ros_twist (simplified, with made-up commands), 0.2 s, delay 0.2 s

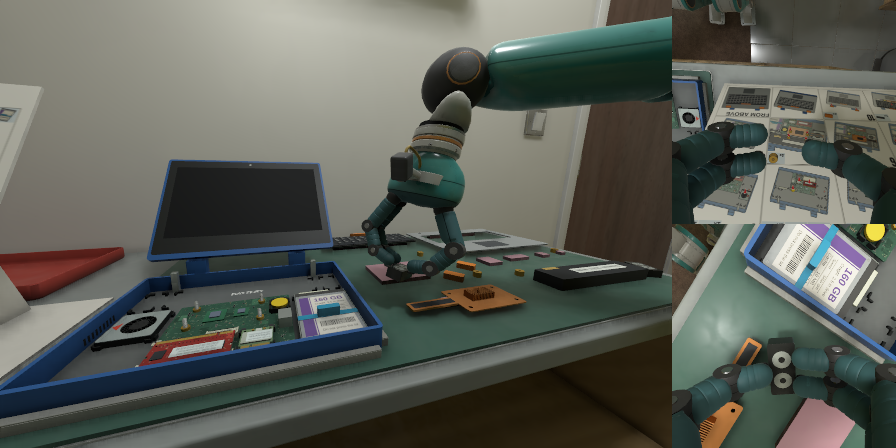R 437 -176 55, 0 25 -97, 81 57 15, 14, tips 0 -17 130, 12 14 131, -12 14 131. L 371 342 248, 0 1 -100, 1 100 1, 24, tips 0 22 129, 12 -20 131, -12 -20 130. Base. Camera 188 -24 165, 95 -25 -18, -25 -97 0

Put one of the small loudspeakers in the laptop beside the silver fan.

right_twist: {linear: {x: 0.030, y: 0.145, z: -0.003}, angular: {x: 0.17, y: -0.45, z: 1.44}}
right_gripper: {position: 0.000}
right_thumb: {thumb_x: 0.000, thumb_y: 0.000, thumb_z: 0.000}
right_index: {index_x: 0.000, index_y: 0.000, index_z: 0.000}
right_middle: {middle_x: 0.000, middle_y: 0.000, middle_z: 0.000}
left_twist: {linear: {x: 0.000, y: 0.000, z: 0.000}, angular: {x: 0.00, y: 0.00, z: 0.00}}
left_gripper: {position: 0.024}
left_thumb: {thumb_x: 0.000, thumb_y: 0.000, thumb_z: 0.000}
left_index: {index_x: 0.000, index_y: 0.000, index_z: 0.000}
left_middle: {middle_x: 0.000, middle_y: 0.000, middle_z: 0.000}
cmd_vel: {linear: {x: 0.000, y: 0.000}, angular: {z: 0.00}}
